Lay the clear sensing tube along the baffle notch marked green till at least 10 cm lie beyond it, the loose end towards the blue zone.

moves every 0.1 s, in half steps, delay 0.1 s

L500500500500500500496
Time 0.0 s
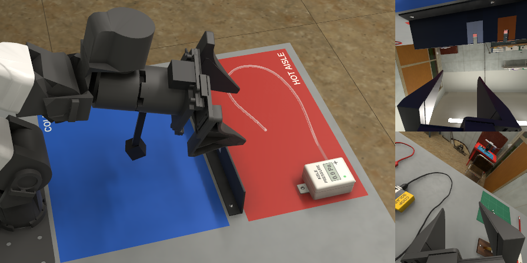C547 R543651249581550531558439446075 L518650400596522518490467594075

L502500504495494503500
L503502510488484507497
L502502517479474511500
L501508522472462515496
L496516527467454520500
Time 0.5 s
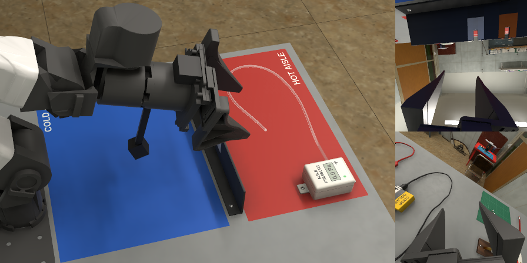C547 R543651249581550531558439446075 L520648401594525523484472595064

L494522531466450521497
L490524532466446521500
L488524533466442521496
L489522531467440520500
L487520532471438518497
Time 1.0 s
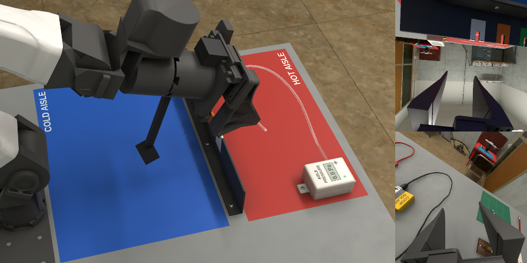C547 R543651249581550531558439446075 L522650405582540541461487591057

L487520532473438517500
L485520531476436515496
L486520530478436514500
L485520528481436510497
L485518526482434509500
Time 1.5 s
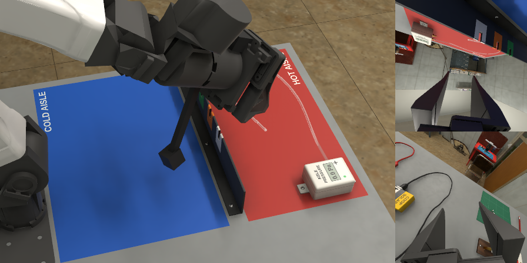C547 R543651249581550531558439446075 L524651409563552558434495575047

L483516527483434507496
L485514528487434505500
L484514529488436504497
L483514527490436503500
L484514525489438501496
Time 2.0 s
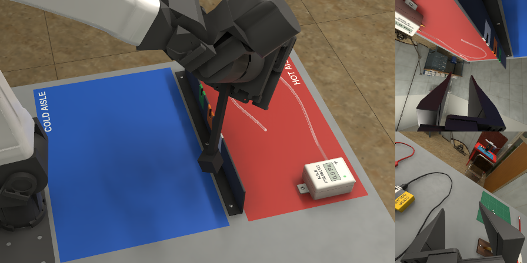C547 R543651249581550531558439446075 L525653414539559571413499549040

L483514523489438501500
L482514521489438501497
L481516519489438501500
L480516517488440502496
L477518517488440502500
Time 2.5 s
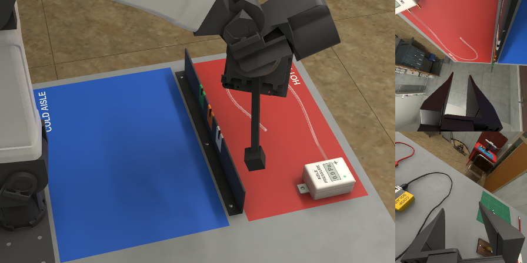C547 R543651249581550531558439446075 L526655418515564575401503517029

L480518517486440503497
L479520516485440501500
L478520514483440502500
L478524509480440501500
L481528503478442501500
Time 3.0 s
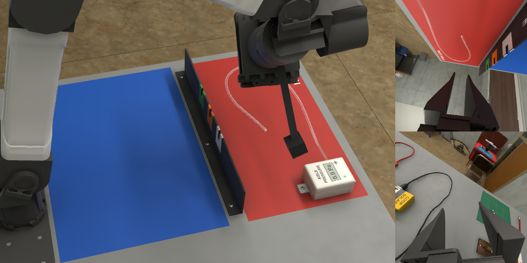C547 R543651249581550531558439446075 L526658422491570570401504483026

L484530500478442501500
L485530497478442501500
L486524494481450499500
hold
hold
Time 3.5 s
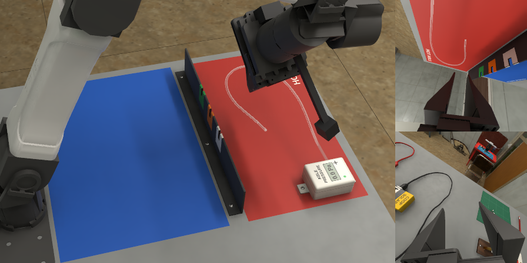C547 R543651249581550531558439446075 L526663424473577557411502455026

L491504491494488501500
hold
hold
L498518501496500500500
L500544509492504498500
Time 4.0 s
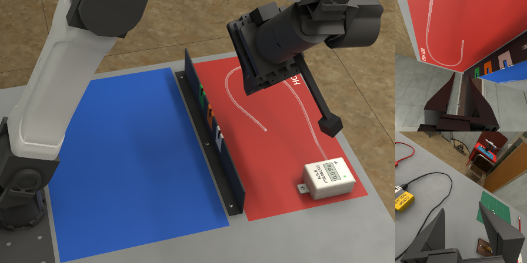C547 R543651249581550531558439446075 L525663423470578554413501451026

L499566514488506495500
L503578519487508493500
L509574518
L514566518493508490500
L515558515
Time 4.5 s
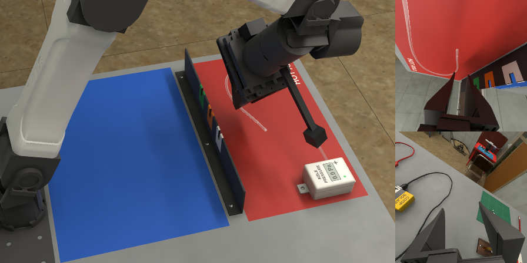C547 R543651249581550531558439446075 L521675426470581550412497452026

L515548510
L515536508
hold
hold
L513516502499502494474
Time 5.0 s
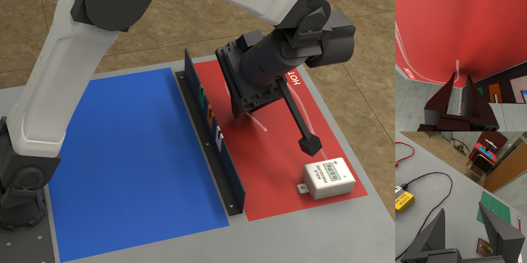C547 R543651249581550531558439446075 L522680427472582550411498454026

hold
L506516499496500497500
hold
L500508496496502502500
L501482497501514502500
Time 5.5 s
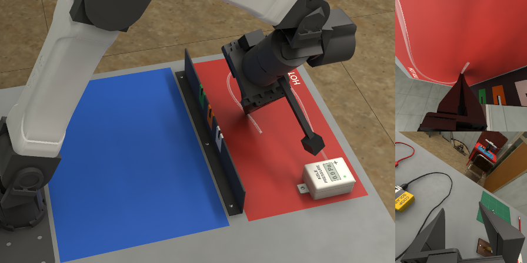C547 R543651249581550531558439446075 L523680428474582551411501454001

L500452500505526504500
L496430505510538506500
L492420511514546506500
L487432509515552508500
L488446507514556506500
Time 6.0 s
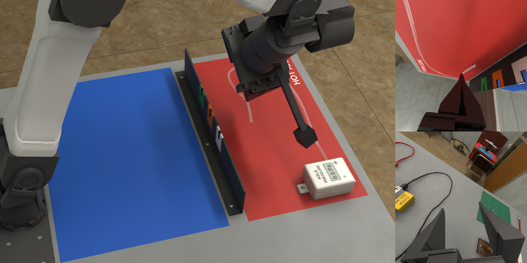C547 R543651249581550531558439446075 L522669428483579559404502471000

L489462506514558504500
L495474507513560502500
L497482506512562501500
L503484505512562498500
L506484503512564496500
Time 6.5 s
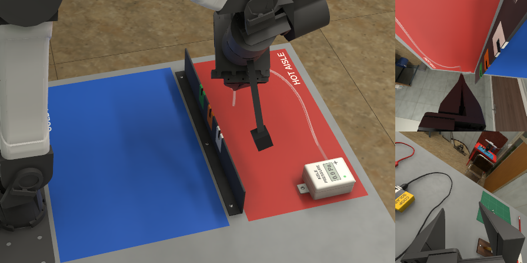C547 R543651249581550531558439446075 L517665428501575566400499502000

L510482502511564494500
L509480500511564494500
L510480497511564494500
L507480496509564495500
L506482494509566495500
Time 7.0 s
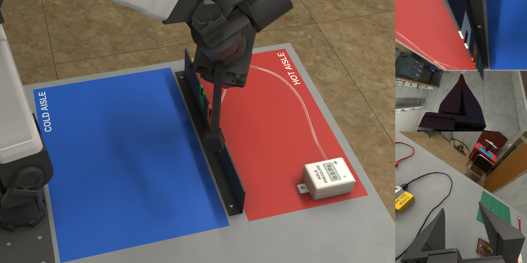C547 R543651249581550531558439446075 L514662427524572565406500535000

L503484494508566498500
L501488493506566499500
L500492491503566501500
L497496490501568502500
L493500488497568504500
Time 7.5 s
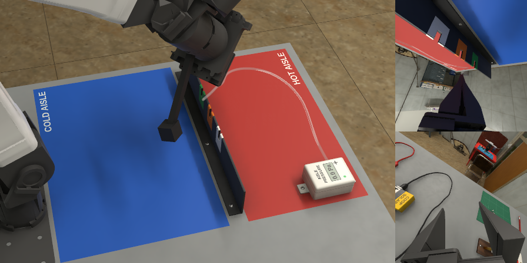C547 R543651249581550531558439446075 L511661427544571555423499563000

L490504485498570505500
L490504481497570506500
L486506478497570506500
L484508474495570507500
L481510474494568510500
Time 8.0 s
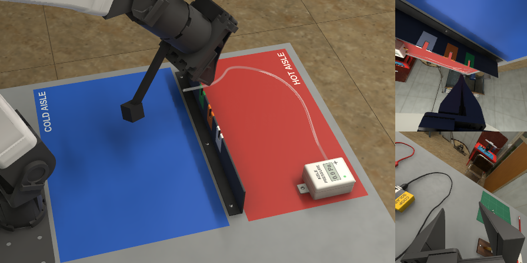C547 R543651249581550531558439446075 L508661427558573537448498586000

L479508473494568510500
L480506475494568510500
L475508475493570508500
L476510472493566508500
L481508474494552506500
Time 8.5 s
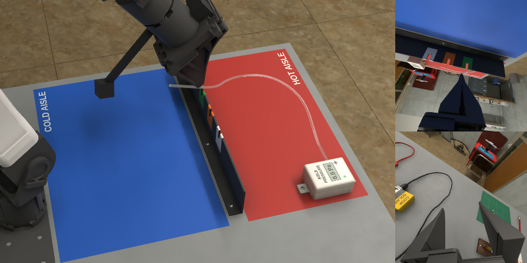C547 R543651249581550531558439446075 L504662426563577515480498598000

L489506474
hold
hold
hold
L499500494498506501500
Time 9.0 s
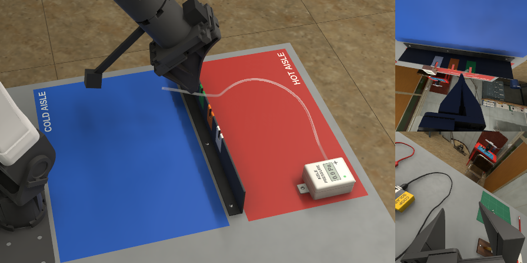C547 R543651249581550531558439446075 L503663423563578505494499600000

hold
hold
hold
hold
L500514509509504504500
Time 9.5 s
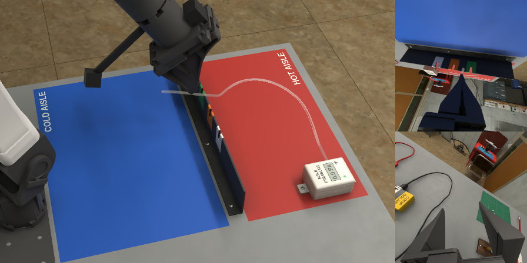C547 R543651249581550531558439446075 L503663423563578504495499600000

L501526522518506508500
L501540527520504512500
L500542530
L502532526512502505500
L506520524507504496500
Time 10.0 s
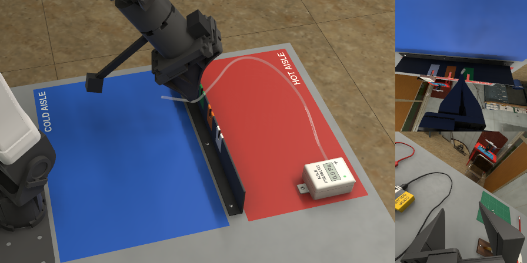C547 R543651249581550531558439446075 L502669425558581506497494600000

L510510527
L510506527
L503512523
L493518517503504496500
L476520501501504497500
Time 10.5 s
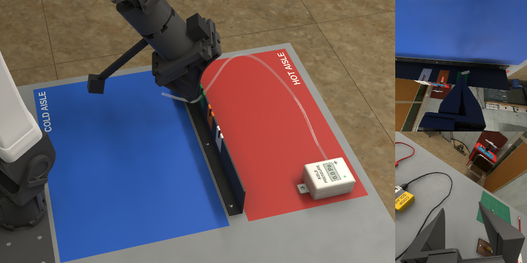C547 R543651249581550531558439446075 L502672429559580507497493600000

L457520482497504499500
L444518471
L436516464
L430522458
L430524458
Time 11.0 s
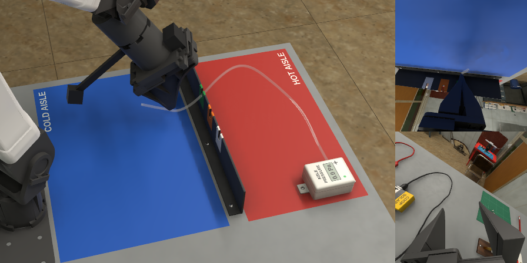C547 R543651249581550531558439446075 L491676425559580508496493600000

L448520466
hold
hold
hold
L495504491
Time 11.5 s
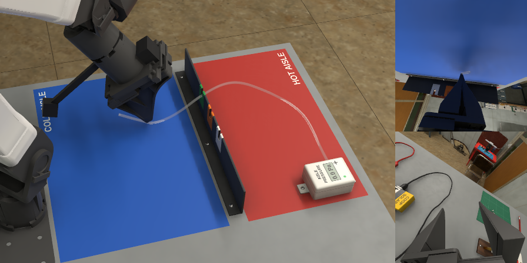C547 R543651249581550531558439446075 L485678422560580507498493600000

hold
hold
hold
hold
hold
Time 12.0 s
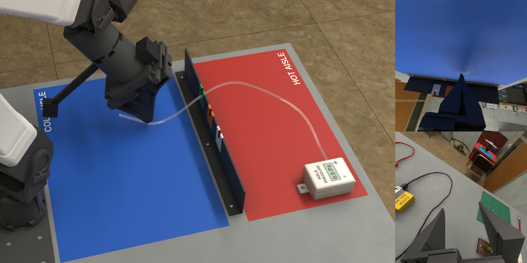C547 R543651249581550531558439446075 L485678422560580506498494600000

hold
hold
hold
hold
L494504494499500503530
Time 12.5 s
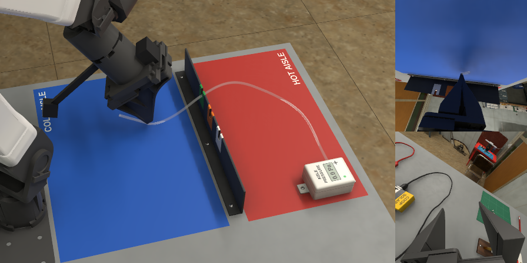C547 R543651249581550531558439446075 L485678422560579506499494600000

hold
hold
hold
L496502497
L499482503500500500500
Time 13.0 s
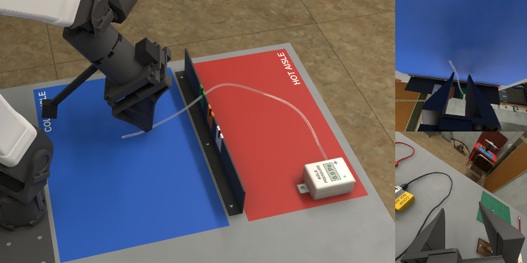C547 R543651249581550531558439446075 L485678421560580506499494600030

L505456509501498497505
L511428512501498493500
L514416506501498488500
L514416497497500481500
L513420486493500474505
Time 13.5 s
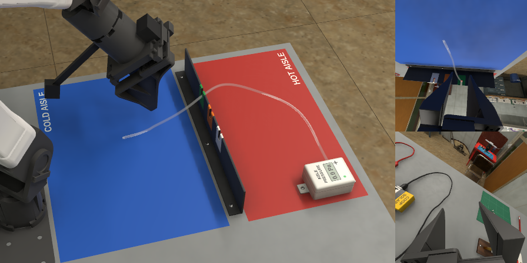C547 R543651249581550531558439446075 L487666426564576511497488599035

L512424484491502466500
L514424484490504460500
L514438484492506464500
L516458483
L513476482
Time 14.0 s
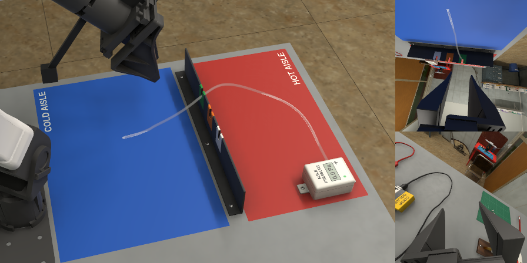C547 R543651249581550531558439446075 L488654426577563510494491599040

hold
hold
hold
hold
hold
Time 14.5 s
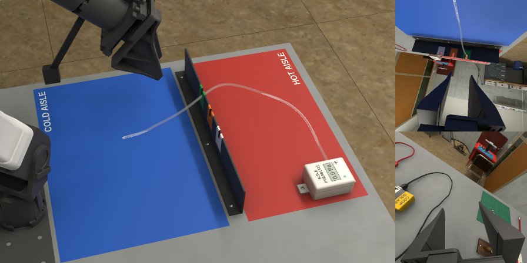C547 R543651249581550531558439446075 L489652424579560508496492600040

hold
hold
hold
hold
hold
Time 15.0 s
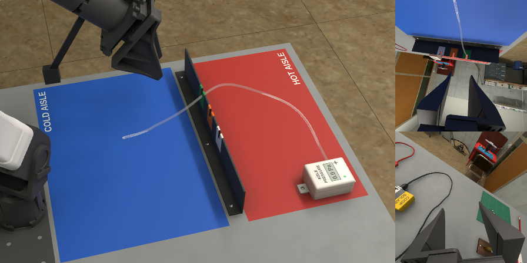C547 R543651249581550531558439446075 L489652424579560508496492600040

done
